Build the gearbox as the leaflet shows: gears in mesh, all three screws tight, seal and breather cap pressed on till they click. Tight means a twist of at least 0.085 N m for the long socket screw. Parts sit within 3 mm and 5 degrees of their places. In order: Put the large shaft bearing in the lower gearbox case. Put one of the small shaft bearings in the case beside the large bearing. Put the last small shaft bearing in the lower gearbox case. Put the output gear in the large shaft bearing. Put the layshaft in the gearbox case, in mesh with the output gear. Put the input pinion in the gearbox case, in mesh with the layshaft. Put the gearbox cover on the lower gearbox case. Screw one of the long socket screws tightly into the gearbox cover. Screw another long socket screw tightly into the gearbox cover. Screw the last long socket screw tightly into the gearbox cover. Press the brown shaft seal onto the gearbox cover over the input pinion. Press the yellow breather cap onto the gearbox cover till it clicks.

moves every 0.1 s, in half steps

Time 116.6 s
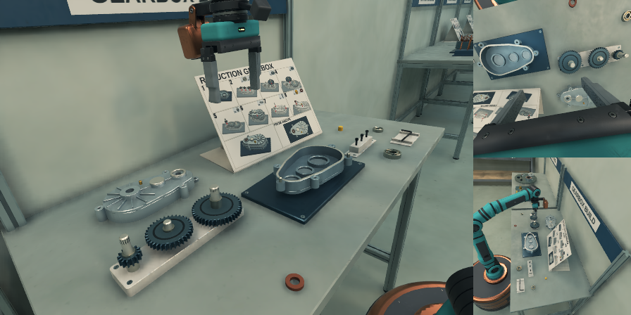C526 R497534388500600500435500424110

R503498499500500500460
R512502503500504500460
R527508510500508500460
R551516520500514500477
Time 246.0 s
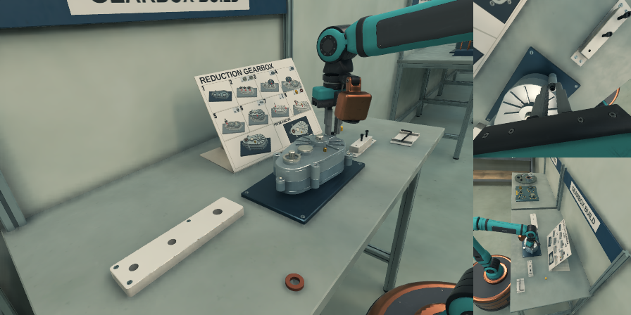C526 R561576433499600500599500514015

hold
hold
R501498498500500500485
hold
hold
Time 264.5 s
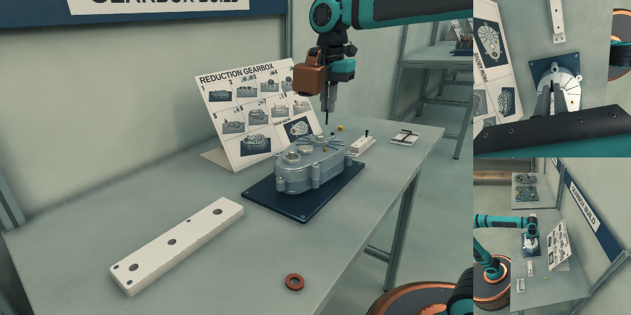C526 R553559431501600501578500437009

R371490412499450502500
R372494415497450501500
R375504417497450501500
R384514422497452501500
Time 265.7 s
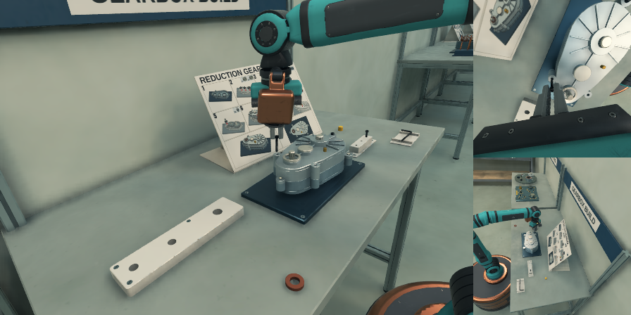C526 R518566408500600500600500492008

hold
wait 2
R501502498
R500506500
R500512500
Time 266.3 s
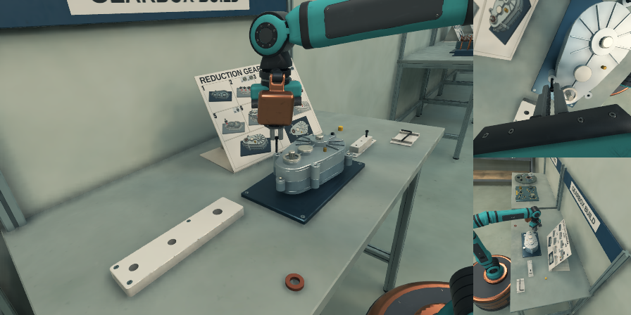C526 R518567408500600500600500492008

R502512501
R503510499
hold
hold
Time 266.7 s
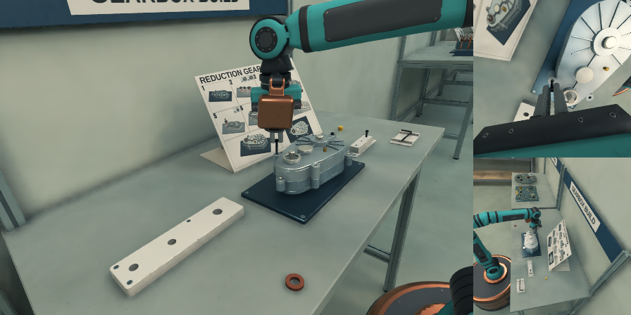C526 R518569408500600500600500492008

hold
hold
R501510498
R501522498
R501532498
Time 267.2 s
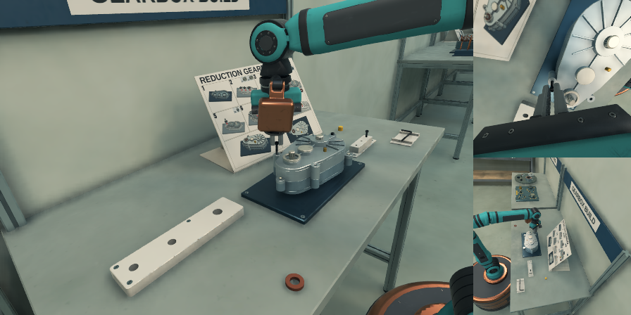C526 R518571408500600500600500492008

R503536499
R502530501
R503524499
hold
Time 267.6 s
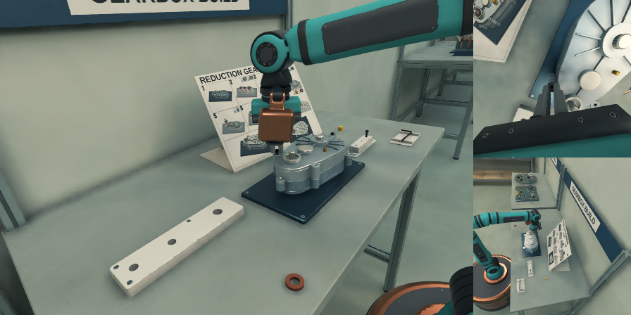C526 R518576408500600500600500492009

R501506498
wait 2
R501502498499542502500
R501502498499586502500
R501502498499622502500
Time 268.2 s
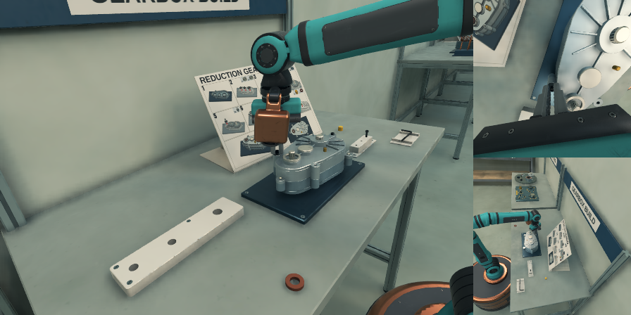C526 R518576408500600500597500476008

R501502498500636500500
R501502498500642500500
R499502497500642500500
R499502497502644501500
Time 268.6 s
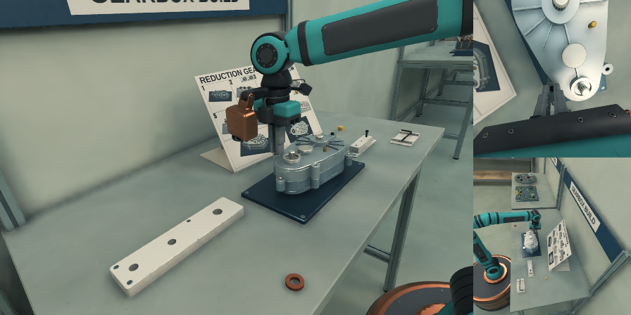C526 R518576408500600500556500417008

R501502498502644501500
R501502498502644501500
R501502498501644503500
R501502498500644500500
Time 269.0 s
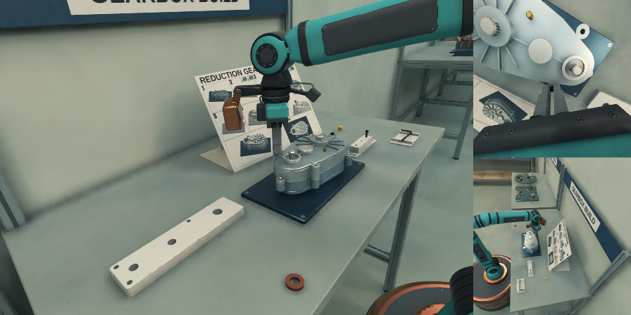C526 R518576408500600500483500402008

R501500498500644500500
R501502498500644500500
R499502497500642500500
R499500497500642500500
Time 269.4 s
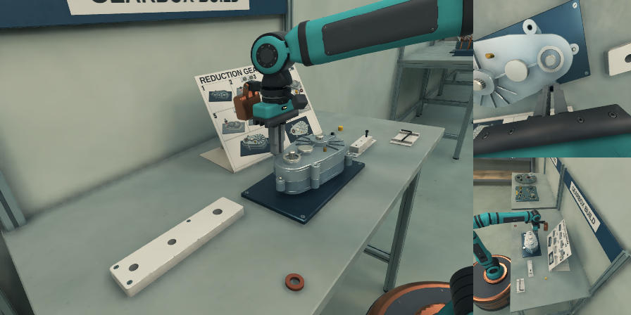C526 R518576408500600500419500441008

R499500497500642500500
R499500497500644500500
R501500498500644500500
R501500498500644500500
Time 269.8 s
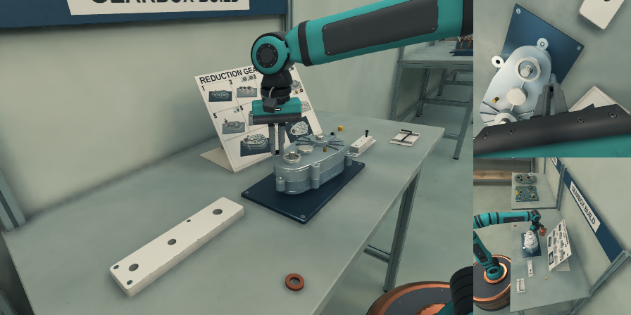C526 R518576408500600500401500514008

R501500498500644500500
R499500497500644500500
R499500497500644500500
R499500497500644500500
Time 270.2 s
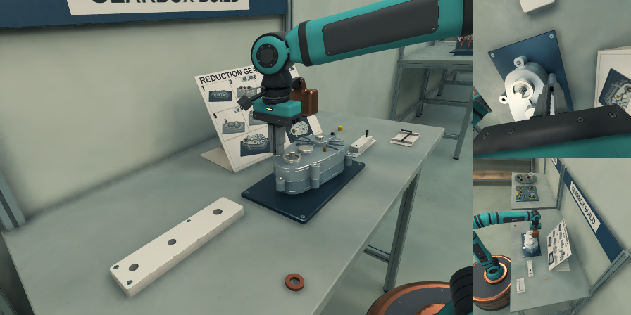C526 R518576408500600500438500579008

R499500497500636500500
R501500498500600500500
R501500498500558500500
hold
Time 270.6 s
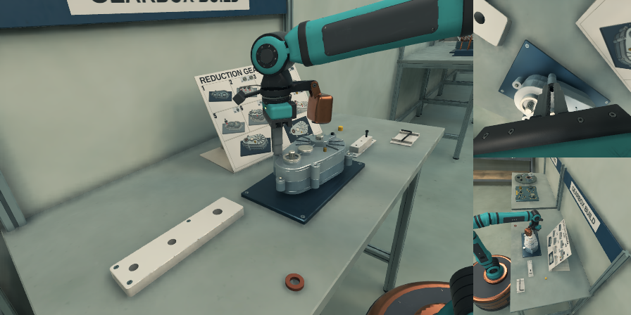C526 R518576408500600500494500600008

hold
hold
R499500497499502502500
hold
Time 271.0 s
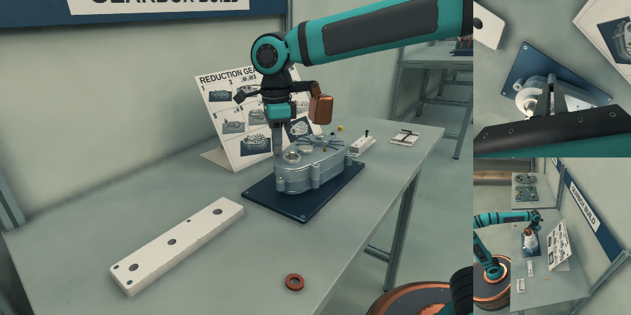C526 R518576408500600500497500600008

hold
R501498498500500500500
hold
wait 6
R501498498500500500514
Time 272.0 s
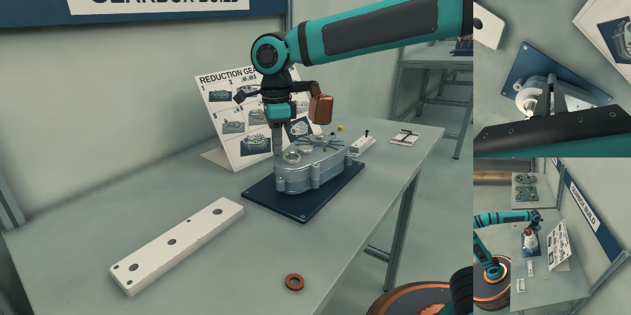C526 R518576408500600500497500600008

R501498498500500500507
hold
hold
hold
R503498499500472500500
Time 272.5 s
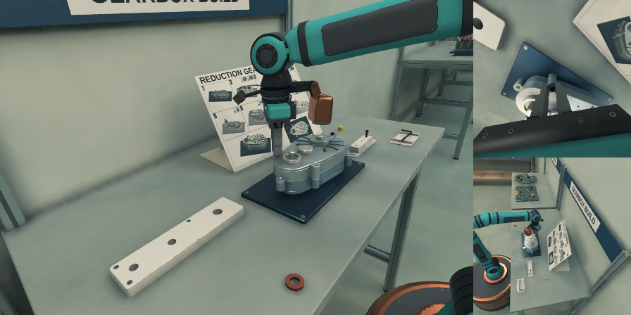C526 R518576408500600500497500600015

R501500498500430500500
R501500498500388500500
R500500500500364500500
R500498500500354500500
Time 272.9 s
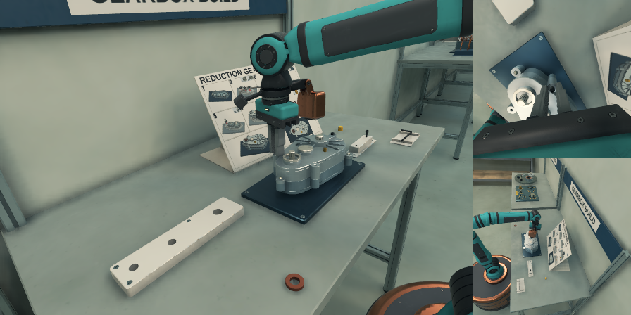C526 R518577408500600500445500583015

R501498498500352500500
R501498498500350500500
R503498499500350500500
R503498499500350500500
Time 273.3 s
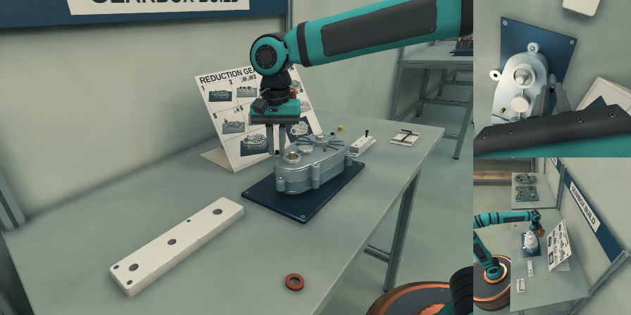C526 R518577408501600500402501518015

R503498499500350500500
R503498499499350502500
R503498499499352502500
R503498499499352502500
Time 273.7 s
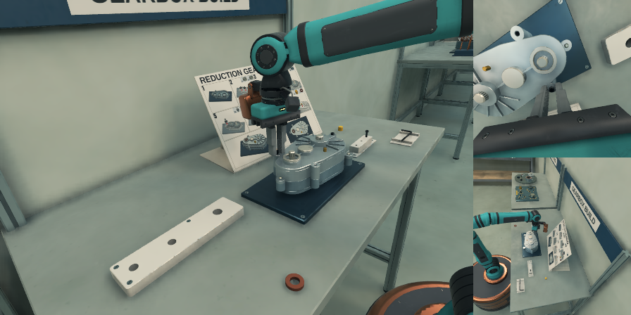C526 R518577408500600500419500441015

R501496498500352500500
R501496498500350500500
R501496498500350500500
R503498499500350500500
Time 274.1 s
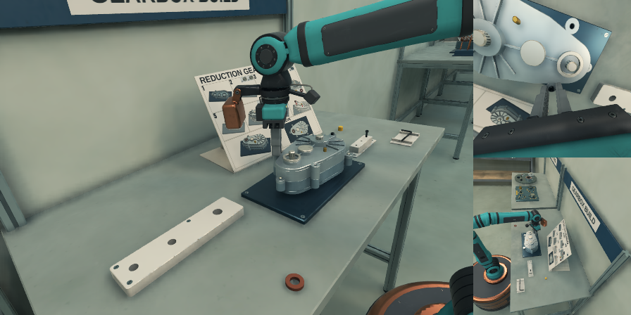C526 R518577408500600500487500401015

R503498499500350500500
R502498501500350500500
R500498500500352500500
R500498500498352499500
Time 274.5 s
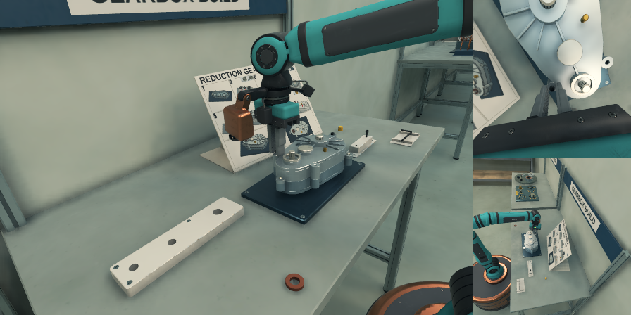C526 R518577408500600501562501422015

R501498498498352499500
R503498499498350499500
R503498499500350500500
R503498499500350500500
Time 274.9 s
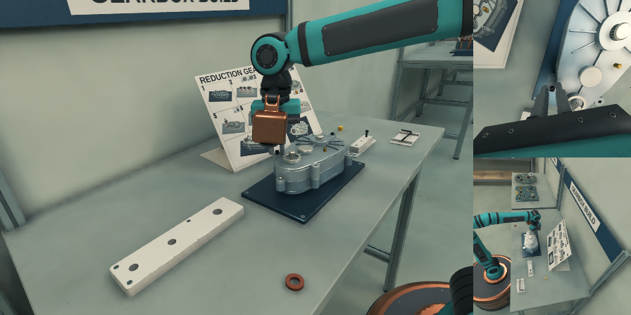C526 R518577408500600500600500491015

R501498498500352500500
R501498498500380500500
R501498498500422500500
hold
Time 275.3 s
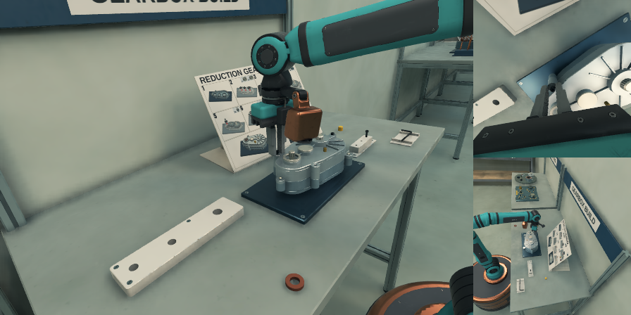C526 R518577408500600500587500550015

hold
hold
hold
R502498501500500500485
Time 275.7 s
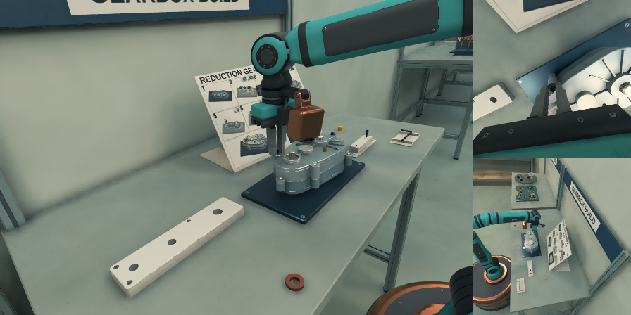C526 R518577408500600500585500552014

hold
R500498500500500500500
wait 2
R501498498500528500500
R501498498500572500500
